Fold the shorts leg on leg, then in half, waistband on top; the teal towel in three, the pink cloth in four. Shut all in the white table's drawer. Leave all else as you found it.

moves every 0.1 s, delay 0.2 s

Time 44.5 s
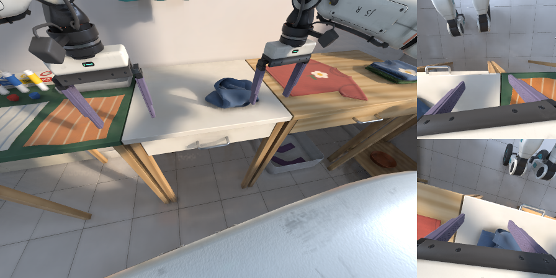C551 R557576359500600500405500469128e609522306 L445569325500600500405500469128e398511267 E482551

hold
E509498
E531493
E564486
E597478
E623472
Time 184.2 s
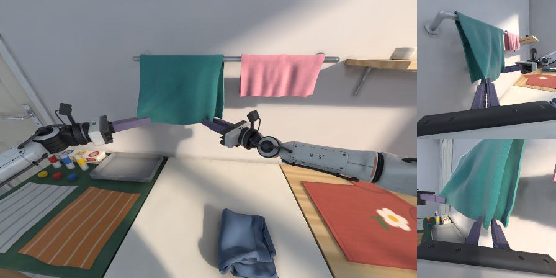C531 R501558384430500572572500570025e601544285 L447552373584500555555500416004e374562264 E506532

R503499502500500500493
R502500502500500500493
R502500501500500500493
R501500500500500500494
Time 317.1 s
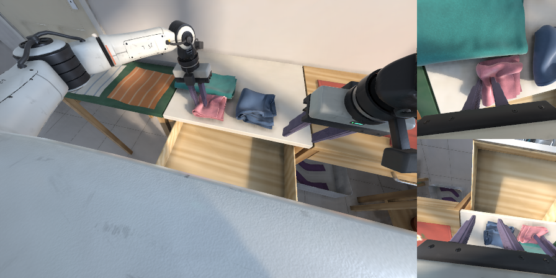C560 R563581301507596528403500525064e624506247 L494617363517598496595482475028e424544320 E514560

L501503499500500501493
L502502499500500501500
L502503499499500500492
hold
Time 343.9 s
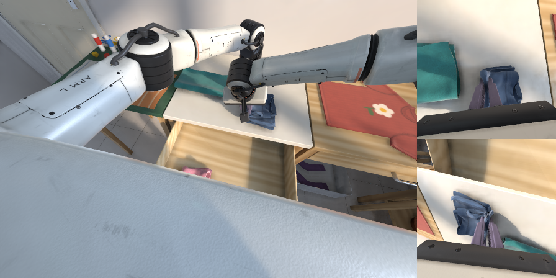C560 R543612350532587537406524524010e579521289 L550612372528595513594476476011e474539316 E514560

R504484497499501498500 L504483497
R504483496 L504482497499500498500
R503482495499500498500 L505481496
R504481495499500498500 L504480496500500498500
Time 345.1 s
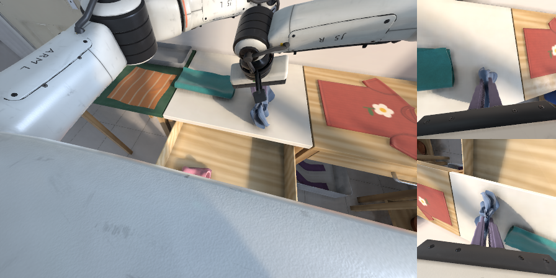C560 R548588344539585534408532524010e583506284 L556588366535593512592468476011e468527319 E514560

R506492483498501498500 L506492483499500499500
R506493480498501499500 L506493480498501498500
R507494477497501499500 L507494478497501498500
R507494476497501499500 L507494476
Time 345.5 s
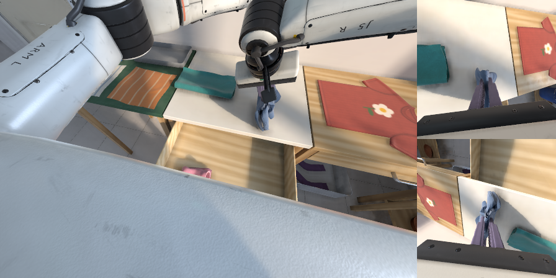C560 R551584338541585533409535524010e585502282 L558584360537592510591466476011e467524319 E514560

R507495475498501499500 L506494475498501499500
R507496474497501498500 L506495475498501499500
R507498475 L507497475498501498500
R506499476497501499500 L507499476498501498500
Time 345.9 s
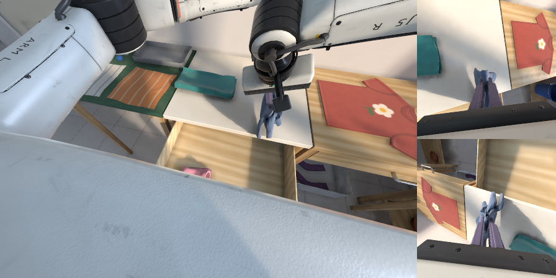C560 R554581327543585530410537524010e590499278 L561581350539592507590463476011e464523320 E514560

R506500476497501499500 L506500476497501499500
R506501476497501499500 L506500476
R507501474497501499500 L507501475498501499500
R507502473497502499500 L507502474498501499500
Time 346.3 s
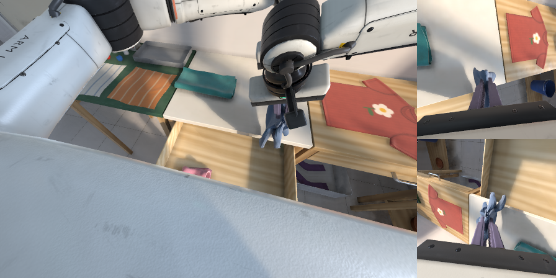C560 R556580318544586527411539523010e593497275 L564580341541591504589461476011e463522320 E514560

R506503473497502500500 L506503473497501499500
R506504473497501500500e506496493 L506503474
R506504474497501499500 L506504475498501499500
R506505476497501499500 L506504476498501499500e504499499
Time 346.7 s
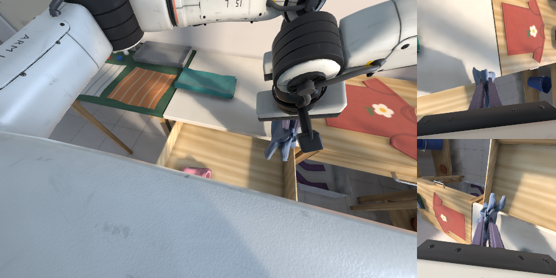C560 R559581305546586523412541523010e597496273 L567581328542591500588459477011e464522320 E514560

R505505478497501500500 L505505479497501500500e505497498
R505506480497501500500 L505505481497501500500e504499498
R504506484497501499500 L505504484498501499500e503505500
R504506487497502499500 L504504488498501499500e502504500
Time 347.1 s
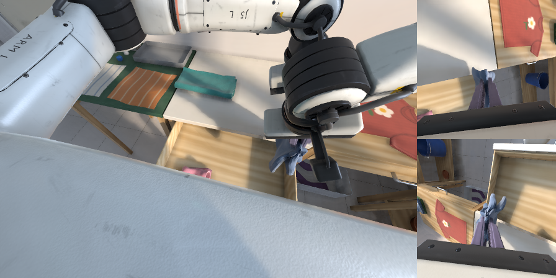C560 R562583295546586519412542523010e599495270 L569583317542591497588458477011e466521319 E514560

R503507490 L503506491e501504500
R504508491 L504508493
R503508493 L504508494
R503510493 L503509495
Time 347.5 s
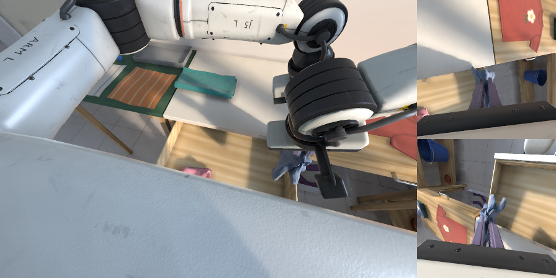C560 R564586289548587516413544523010e599496270 L571586311543590494587457477011e467523319 E514560

R503511494 L502510495
R502512494 L502511495
R502513495 L503512495
R502514495 L503514496
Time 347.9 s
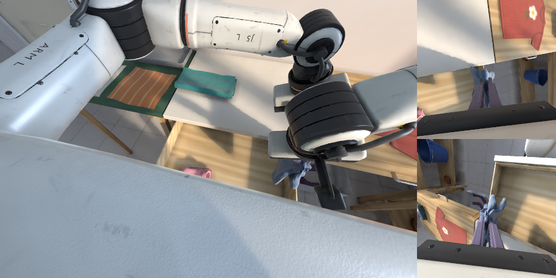C560 R565590286548587516413544523010e600498271 L573590309543590494587457477011e469525318 E514560

R502515496 L502515497
R502516496 L502515497
R502517497 L501516498
R501518497 L501517498
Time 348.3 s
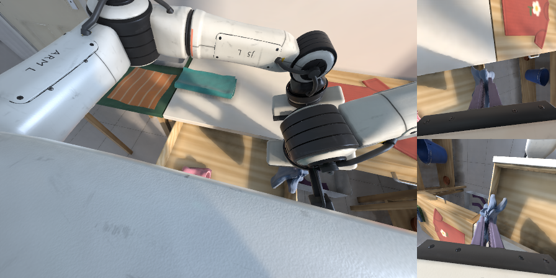C560 R566596284548587516413544523010e600502274 L574596307543590494587457477011e470528318 E514560

R501518498 L501517499
R500517499 L501516499
R500511499 L500510500
hold
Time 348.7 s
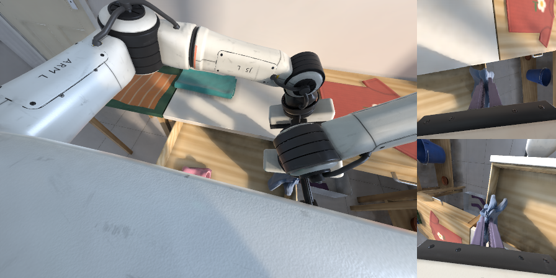C560 R567604283548586516413544523010e599507277 L574604306543590494587457477011e471532318 E514560

hold
hold
hold
hold
